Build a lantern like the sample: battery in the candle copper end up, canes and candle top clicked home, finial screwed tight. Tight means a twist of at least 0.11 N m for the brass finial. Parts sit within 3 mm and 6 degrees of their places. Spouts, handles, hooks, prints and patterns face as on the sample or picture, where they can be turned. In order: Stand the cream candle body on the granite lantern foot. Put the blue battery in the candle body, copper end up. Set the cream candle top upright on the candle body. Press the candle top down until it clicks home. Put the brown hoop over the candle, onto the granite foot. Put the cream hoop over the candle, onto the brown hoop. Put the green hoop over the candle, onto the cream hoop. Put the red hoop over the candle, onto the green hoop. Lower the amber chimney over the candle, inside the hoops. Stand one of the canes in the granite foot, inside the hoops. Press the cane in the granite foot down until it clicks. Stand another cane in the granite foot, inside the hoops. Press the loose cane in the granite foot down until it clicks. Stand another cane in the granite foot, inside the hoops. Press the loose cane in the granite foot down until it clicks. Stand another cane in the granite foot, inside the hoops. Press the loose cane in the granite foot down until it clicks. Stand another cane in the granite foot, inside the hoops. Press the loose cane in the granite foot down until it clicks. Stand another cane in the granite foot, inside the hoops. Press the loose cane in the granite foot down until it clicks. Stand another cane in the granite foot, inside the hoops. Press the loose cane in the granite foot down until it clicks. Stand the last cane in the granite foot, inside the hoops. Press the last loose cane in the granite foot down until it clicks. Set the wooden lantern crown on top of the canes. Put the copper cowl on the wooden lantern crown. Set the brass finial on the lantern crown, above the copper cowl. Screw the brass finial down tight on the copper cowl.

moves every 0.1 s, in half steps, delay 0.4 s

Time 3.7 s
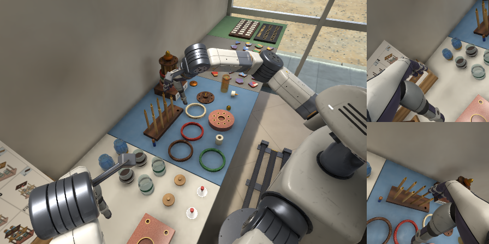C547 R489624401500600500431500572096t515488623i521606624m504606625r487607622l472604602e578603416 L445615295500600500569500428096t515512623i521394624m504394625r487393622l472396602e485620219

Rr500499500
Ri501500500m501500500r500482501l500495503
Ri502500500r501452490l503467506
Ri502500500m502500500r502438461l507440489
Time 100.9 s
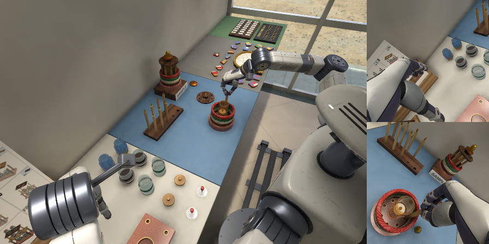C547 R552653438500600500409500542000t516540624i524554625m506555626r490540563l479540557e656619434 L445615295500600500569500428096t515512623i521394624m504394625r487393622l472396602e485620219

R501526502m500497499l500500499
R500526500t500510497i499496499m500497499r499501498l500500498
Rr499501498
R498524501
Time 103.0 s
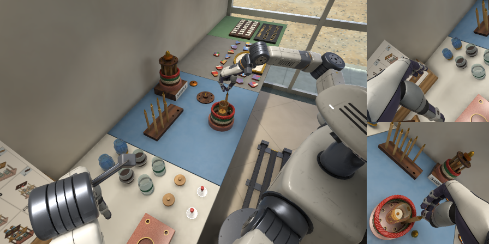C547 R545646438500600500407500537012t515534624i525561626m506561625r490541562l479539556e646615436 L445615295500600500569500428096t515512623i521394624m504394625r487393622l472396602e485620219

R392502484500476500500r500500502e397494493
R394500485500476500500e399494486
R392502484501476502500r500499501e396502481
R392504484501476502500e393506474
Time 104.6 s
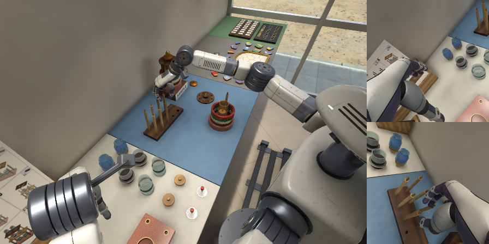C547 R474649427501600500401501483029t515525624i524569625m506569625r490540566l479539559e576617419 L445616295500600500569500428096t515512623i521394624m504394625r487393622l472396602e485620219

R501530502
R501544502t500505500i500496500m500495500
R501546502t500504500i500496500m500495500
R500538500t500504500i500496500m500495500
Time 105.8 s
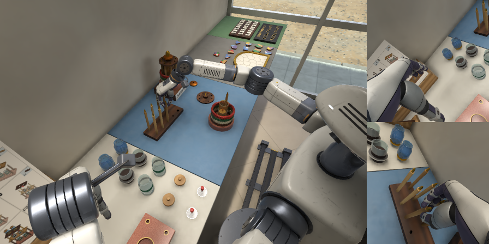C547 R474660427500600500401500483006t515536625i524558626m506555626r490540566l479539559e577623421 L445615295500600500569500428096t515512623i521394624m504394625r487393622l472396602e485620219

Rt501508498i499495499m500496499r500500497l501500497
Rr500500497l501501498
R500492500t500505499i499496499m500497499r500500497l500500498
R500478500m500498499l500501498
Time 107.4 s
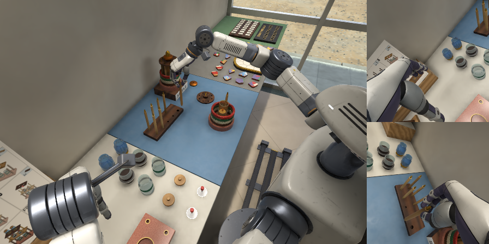C547 R498627429500600501402500479004t515537625i524558626m506554626r490541562l478539557e597608430 L445616295500600500569500428096t515512623i521394624m504394625r487393622l472396602e485620219

R612464508499494498500t501503499e591496514
R612472508499494498500e589504510
R613482507499494498500e592512508
R615494509499494498500e594518504
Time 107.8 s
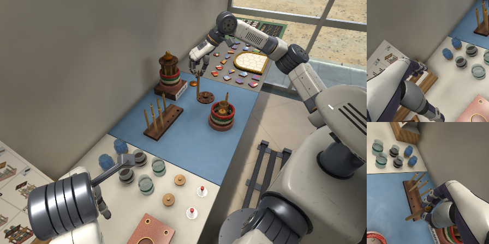C547 R520617431500600501403500475004t515537625i524557626m506554625r491541563l479539557e615606434 L445616295500600500569500428096t515512623i521394624m504394625r487393622l472396602e485620219

R606516508500494500500
R596542507500494500500
R570570504499496498500
R537588503
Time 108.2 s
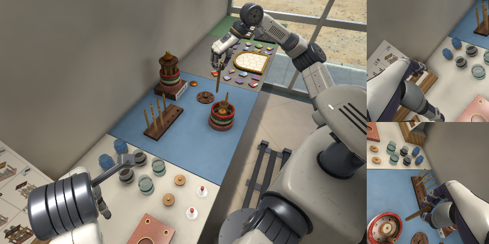C547 R545613432500600501404500471004t515536624i524557626m506554625r491541563l479539557e633607436 L445615295500600500569500428096t515512623i521394624m504394625r487393622l472396602e485620219

R511588502
R501568502
R498536501
R500514500
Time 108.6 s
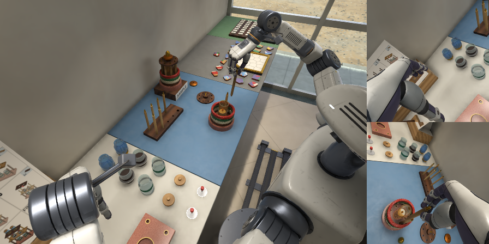C547 R557625433500600501405500469004t515536624i524557626m506554625r490541563l479539557e649616435 L445615295500600500569500428096t515512623i521394624m504394625r487393622l472396602e485620219

hold
hold
hold
R493504500493500500500
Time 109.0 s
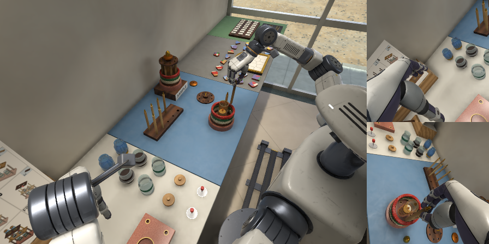C547 R557634433500600500405500469004t515536624i524557626m506554625r490541563l479539557e652620435 L445615295500600500569500428096t515512623i521394624m504394625r487393622l472396602e485620219

R490508500488500501500e496498501
R491510501490500500500
R496512501
R500530500
R502552499
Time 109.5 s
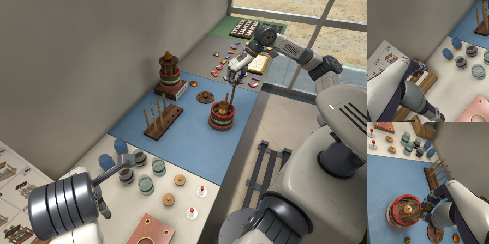C547 R556635433500600496405499469004t515536624i524557626m506554625r491541563l479539557e652620435 L445615295500600500569500428096t515512623i521394624m504394625r487393622l472396602e485620219

R501568502
R500570500
R501558502
R503542500
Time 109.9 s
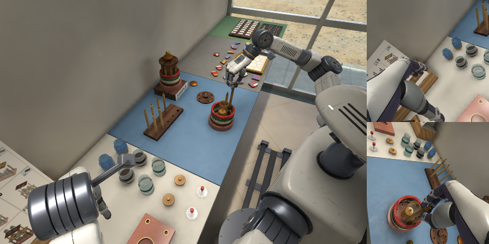C547 R556641433500600494405499469004t515536624i524557626m506554625r491541563l479539557e653622435 L445615295500600500569500428096t515512623i521394624m504394625r487393622l472396602e485620219

R503526500
R502516499
R500510500
R500510500
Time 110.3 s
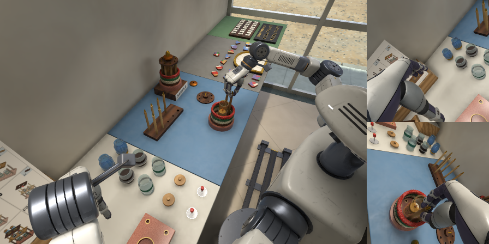C547 R556653433500600494405499469004t515536624i524557626m506554625r490541563l479539557e656627434 L445615295500600500569500428096t515512623i521394624m504394625r487393622l472396602e485620219

R501510502500500503500
R503510500
hold
hold
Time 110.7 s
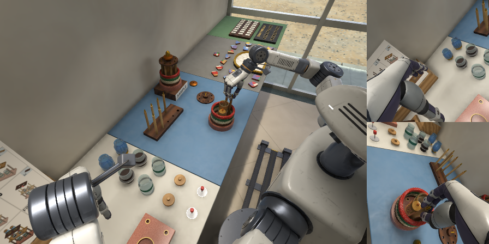C547 R556655433500600495405498469004t515536624i524557626m506554625r491541563l479539557e656628434 L445615295500600500569500428096t515512623i521394624m504394625r487393622l472396602e485620219

hold
R501502502t500502500i500498499m501500500
Rt500501500i500499500m501500500
R502494499506500498500t500499500i500501500m500501500
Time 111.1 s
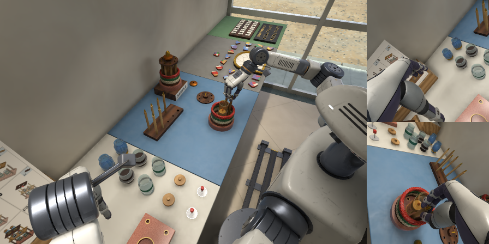C547 R556657433499600494405497469004t515536624i524557626m506554625r491541563l479539557e657628434 L445616295500600500569500428096t515512623i521394624m504394625r487393622l472396602e485620219

R499482496512500499500t500497500i500503500m500503500
R498476494t500495500i500505500m500505500
R499480496504500499500m499504500
R502488499t500499500i499502500m499505500r500500501l500500501
Rr500500502
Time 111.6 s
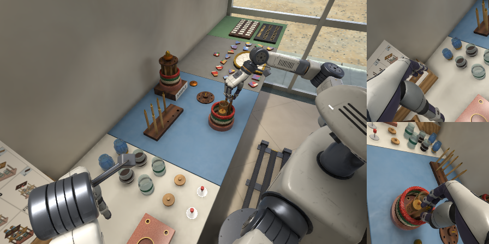C547 R557656433500600497405499469006t515535625i524558626m507554625r491541563l479539557e657627434 L445615295500600500569500428096t515512623i521394624m504394625r487393622l472396602e485620219

Ri500499500m500502500l500500502
hold
hold
hold
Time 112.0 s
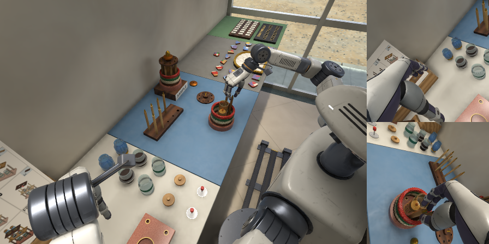C547 R557653433500600500405500469015t515532625i524562626m506560625r491541564l479539558e657627434 L445616295500600500569500428096t515512623i521394624m504394625r487393622l472396602e485620219

R500500500i500500499
Rt500506500i500493499m500495500r500499501
hold
Rt500506500m500495500
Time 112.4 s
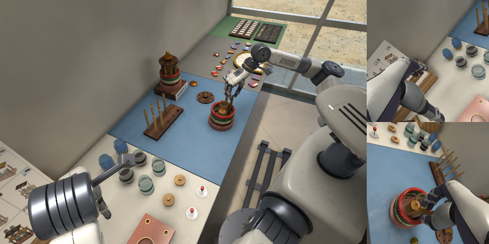C547 R557653433500600500405500469014t515532625i524562626m506561625r491541565l479539560e657627434 L445615295500600500569500428096t515512623i521394624m504394625r487393622l472396602e485620219

Rt500506500i499495500m500495500
Rt500506500i500495500m500495500
Rt500503499i500498500m500499499
Rt500506497i499499499m500498498r499501499l500500499
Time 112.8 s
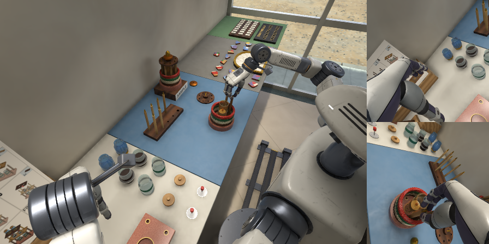C547 R557653433500600500405500469004t515537625i524556625m506557625r491540566l479539560e657627434 L445615295500600500569500428096t515512623i521394624m504394625r487393622l472396602e485620219

Rt501508496i498498498m500497497r500500497l500500497
R500502500r500500497
R502506499t500508498m500496499r500500497
R503510500m500496499r500500497l501501498
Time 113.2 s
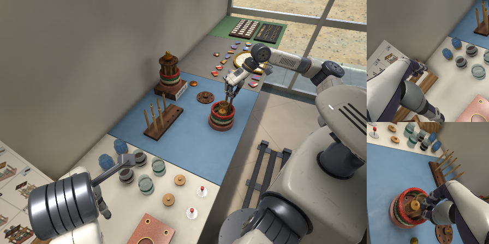C547 R557653433500600500405500469000t515540625i524553626m506555626r491540566l479539560e657627434 L445615295500600500569500428096t515512623i521394624m504394625r487393622l472396602e485620219

R501516502r500500497l501501498
R501522502
R500526500i499495499r500500497l500500498e506502498
R501528502e506502498
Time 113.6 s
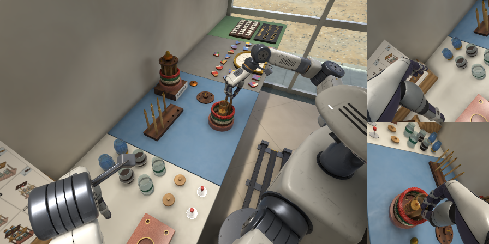C547 R557653433500600500405500469000t516542624i524555625m506553625r490540562l479540556e657627434 L445615295500600500569500428096t515512623i521394624m504394625r487393622l472396602e485620219

Re502500499
R497520500r499501499l500501498
R497506500
R497488500
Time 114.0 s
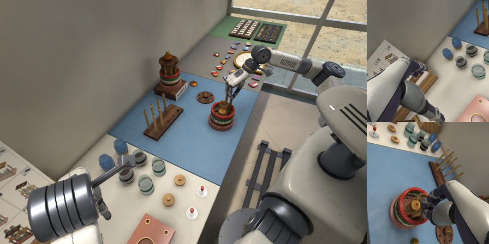C547 R557654433498600500405499469000t515541624i524553625m506550623r490540559l479540554e658627434 L445615295500600500569500428096t515512623i521394624m504394625r487393622l472396602e485620219

R497468500r500502499
R496458498
R498468497
R499490498
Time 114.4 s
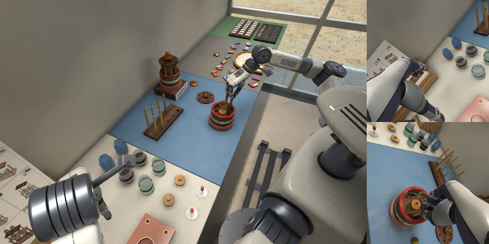C547 R557654433500600500405500469000t515542624i524554625m506550624r490541558l478541552e657626434 L445616295500600500569500428096t515512623i521394624m504394625r487393622l472396602e485620219

hold
hold
R487494502500504500500
R468488503500510500500t500500499i500501500m500502500r500499502l500500501
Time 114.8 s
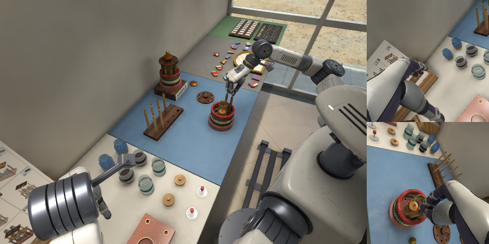C547 R557648433500600500405500469000t515545624i523552625m506552624r490542557l478541552e656625434 L445615295500600500569500428096t515512623i521394624m504394625r487393622l472396602e485620219

R436486507500518500500t500489501i501509501m500510501l501498503
R409490511500526500500t500482501i501514500m500516501r500500505l500499504
R390492515500532500500t500482501i500514500m500514501r500499504l500499503
R384494517500534500500e399472511
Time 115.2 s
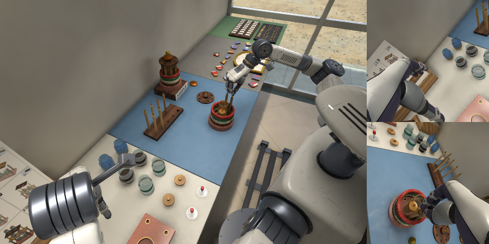C547 R556647433500600500404500470000t515545624i523553625m506552624r490542557l478541552e654624435 L445615295500600500569500428096t515512623i521394624m504394625r487393622l472396602e485620219

R383496515503536500500r500500502l500500502
R383498515503536500500r500500502
R382500513501536502500r500500502
R378500516501536502500r500500502l500500502
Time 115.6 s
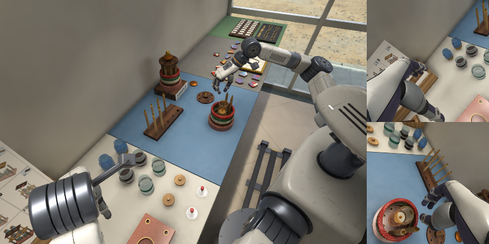C547 R537645435500600499401500488025t515528624i524567625m506567625r490541562l478540556e636620438 L445615295500600500569500428096t515512623i521394624m504394625r487393622l472396602e485620219

R378502516501536502500r500500502
R381502516501536502500r500499501l501500501e382478466
R383506515501536502500l501499501e385480457
R383506515503534500500e380482443
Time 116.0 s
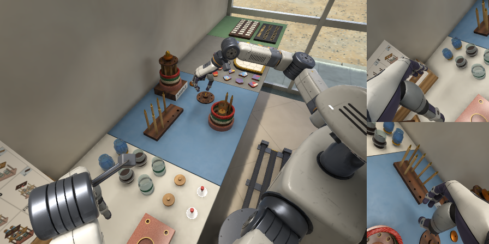C547 R511645439500600499401501516029t515525624i524569625m506569626r490541565l478540558e615616436 L445615295500600500569500428096t515512623i521394624m504394625r487393622l472396602e485620219

R386510515503534500500
R393512515501532502500
R419516511501524502500
R451516508501516502500
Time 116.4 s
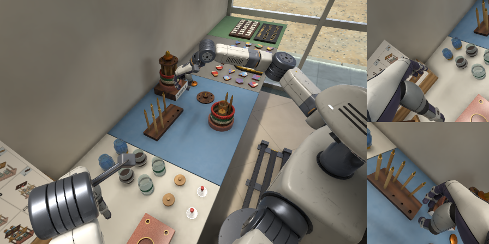C547 R490646441500600499407501536029t515525624i524569625m506569626r490540566l479539559e591612428 L445615295500600500569500428096t515512623i521394624m504394625r487393622l472396602e485620219

R479510505
hold
hold
hold
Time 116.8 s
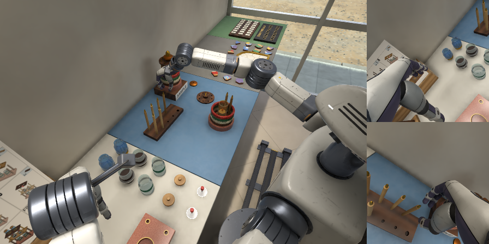C547 R471648444500600499416501554029t515525624i524569625m506569626r490540566l479539560e572613414 L444616295500600500569500428096t515512623i521394624m504394625r487393622l472396602e485620219

hold
R498516501t500505500i500495500m500495500
R500530503
R501544502t500505500i500494500m500494500
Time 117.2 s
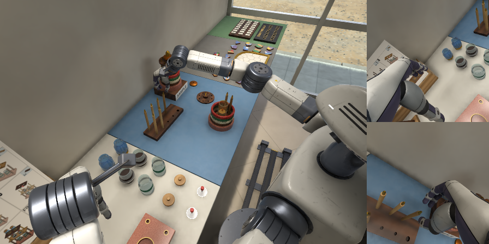C547 R470649444500600500416500555029t515525624i524569625m506569626r490540566l479539560e571614413 L445615295500600500569500428096t515512623i521394624m504394625r487393622l472396602e485620219

R500546500t500504500i500494500m500494500
R499540498t500504500i500494500m500494500
R499526498t500504500i500494500m500494500
R500514500502500499500t500504500i500494500m500494500
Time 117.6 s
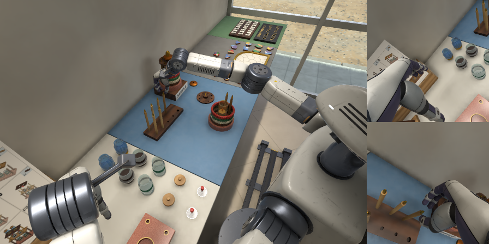C547 R470654444500600500416500555020t515529624i524564626m506564626r490540566l479539560e571616414 L445615295500600500569500428096t515512623i521394624m504394625r487393622l472396602e485620219

Rt500504500i500494500m500494500
R500500500t500505500i500494500m500494500
Rt500504499i499498499m500498499
Rt500508497i499497498m500498497r500500498l500500498
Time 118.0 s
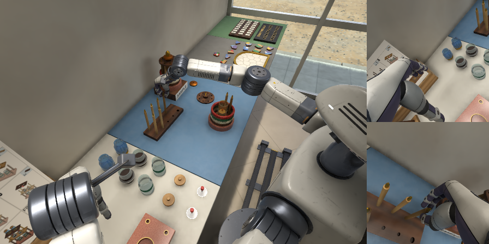C547 R470660444500600500416500555008t515534624i524557626m506556626r490540566l479539560e572619415 L445615295500600500569500428096t515512623i521394624m504394625r487393622l472396602e485620219

Ri499498498r500500497l501500497
Rm500497498r500500497
Rt501506498r500500497l501501497
hold
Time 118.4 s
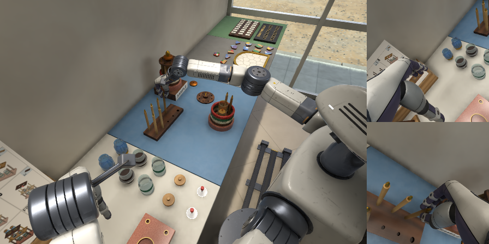C547 R470660444500600500416500555004t515535624i524555626m506555625r490540565l479539559e571619415 L445615295500600500569500428096t515512623i521394624m504394625r487393622l472396602e485620219

R500492500t501504499m500497499r500500497l500500498
R500478500t500503499i499498499m500498499r500501498l500501498
R510454500500502500500t500502499l500501499
R528430497500504500500e528456515
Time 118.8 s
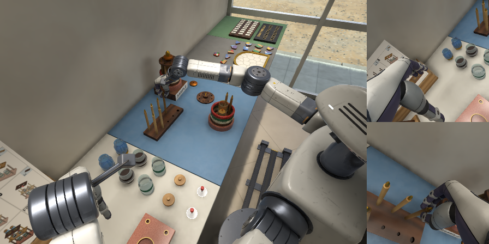C547 R470660444500600500416500555004t515536624i524555626m506555625r490540562l479540555e571619415 L445615295500600500569500428096t515512623i521394624m504394625r487393622l472396602e485620219

R555420498500506500500t500502500i500499500m500499500r500501501l500500502
R581426496500510500500r500500502l500499502
R600440495500512500500t500502500
R609450494500512500500r499500502l500499501
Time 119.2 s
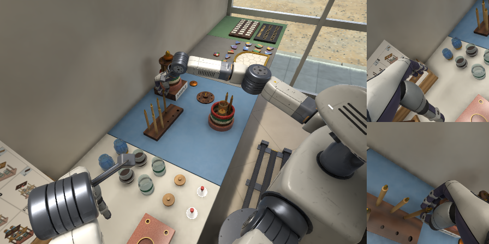C547 R472652444500600500417500556005t515535624i523555625m506555625r490540560l479541554e573615416 L444616295500600500569500428096t515512623i521394624m504394625r487393622l472396602e485620219

R612458491499512498500l500500501e604470542
R613464490499512498500e602472533
R615470492499514498500r500500501
R616474493499514498500l501500501
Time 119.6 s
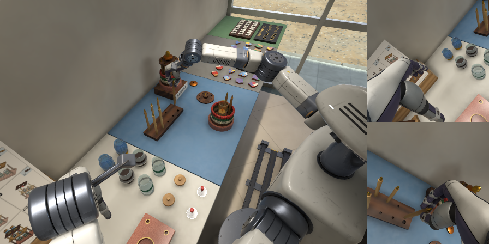C547 R493638443499600501422499563006t515535624i524555626m507555626r490541562l478539556e591607426 L445616295500600500569500428096t515512623i521394624m504394625r487393622l472396602e485620219

R616480493499514498500
R619484494499514498500
R616494493499514498500e602500508
R610502492499512498500
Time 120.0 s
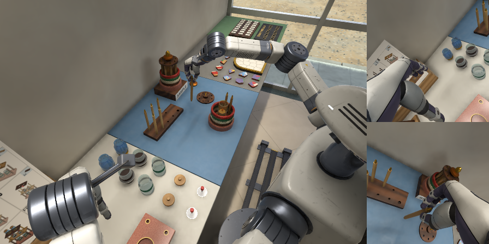C547 R515632441500600501428499570006t515535624i524555626m507555626r490541563l479540557e612603432 L445615295500600500569500428096t515512623i521394624m504394625r487393622l472396602e485620219

R591514494499510498500
R559522497499506498500
R527520500499504498500
R507512500
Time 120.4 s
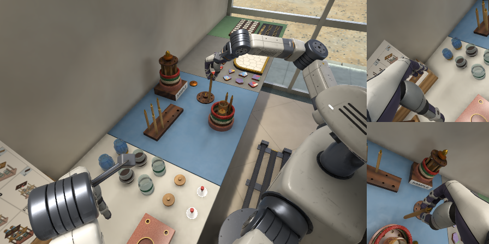C547 R536631440500600501434499575006t515535624i524555626m507555626r490541563l479540557e632603435 L445615295500600500569500428096t515512623i521394624m504394625r487393622l472396602e485620219

R502504499
hold
hold
R499508496503500498500
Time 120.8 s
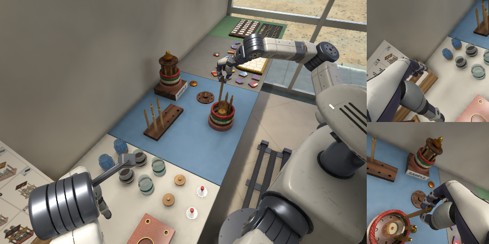C547 R544634440500600501437500577006t515535624i524555626m507555626r490541563l479540557e640605435 L445616295500600500569500428096t515512623i521394624m504394625r487393622l472396602e485620219

R500518493505500497500
R500536493
R499552498
R500568500
